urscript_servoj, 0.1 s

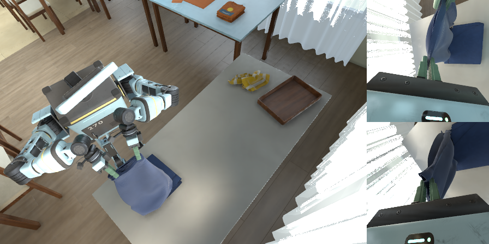R joints 132 27 -86 100 -95 81 168, 532 -55 439, 54 19 -82, -84 11 -53, 10. L joints 120 25 -65 96 -101 97 -31, 534 73 468, 50 -21 -84, -84 12 -53, 6. Torso joints 471. Base. Camera 1052 105 1404, -49 21 -84, 55 83 -11
servoj([2.3083, 0.4800, -1.4967, 1.7512, -1.6522, 1.4096, 2.9397]) # right
rq_move(232) # right
servoj([2.1021, 0.4417, -1.1337, 1.6733, -1.7541, 1.6939, -0.5479]) # left
rq_move(242) # left
set_torso([0.471])
set_base([0.000, 0.000, 0.0000])

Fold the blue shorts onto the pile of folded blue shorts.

servoj([2.3022, 0.4947, -1.5028, 1.7984, -1.6037, 1.4124, 2.9594]) # right
rq_move(240) # right
servoj([2.0818, 0.4563, -1.1303, 1.7336, -1.7128, 1.7259, -0.4755]) # left
rq_move(245) # left
